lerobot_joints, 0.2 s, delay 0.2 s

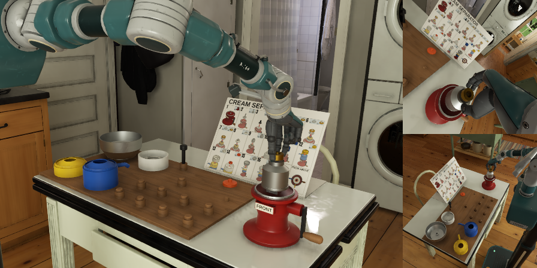R joints 62 99 -88 87 116 -31 -31, 411 -580 1003, 0 0 -100, 100 5 0, 41, tips 15 19 124, 24 75 125, 6 75 125, -10 40 66, -21 39 60. Torso joints 815. Camera -517 -962 1329, 80 53 -27, 56 -83 2
{"j1.pos": 62.4, "j2.pos": 99.3, "j3.pos": -87.8, "j4.pos": 86.6, "j5.pos": 115.6, "j6.pos": -31.0, "j7.pos": -30.7, "grip.pos": 42, "thumb_x.pos": 15.0, "thumb_y.pos": 18.9, "thumb_z.pos": 124.3, "index_x.pos": 23.9, "index_y.pos": 74.6, "index_z.pos": 124.9, "middle_x.pos": 6.2, "middle_y.pos": 74.7, "middle_z.pos": 125.1, "ring_x.pos": -9.6, "ring_y.pos": 39.9, "ring_z.pos": 65.7, "little_x.pos": -21.0, "little_y.pos": 39.1, "little_z.pos": 59.6, "t1.pos": 815.2}

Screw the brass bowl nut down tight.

{"j1.pos": 67.2, "j2.pos": 95.9, "j3.pos": -91.0, "j4.pos": 77.4, "j5.pos": 133.5, "j6.pos": -43.9, "j7.pos": -64.0, "grip.pos": 42, "thumb_x.pos": 14.6, "thumb_y.pos": 19.2, "thumb_z.pos": 124.5, "index_x.pos": 23.9, "index_y.pos": 73.6, "index_z.pos": 124.8, "middle_x.pos": 6.2, "middle_y.pos": 74.1, "middle_z.pos": 124.9, "ring_x.pos": -9.7, "ring_y.pos": 39.5, "ring_z.pos": 65.1, "little_x.pos": -20.7, "little_y.pos": 39.0, "little_z.pos": 59.7, "t1.pos": 815.2}
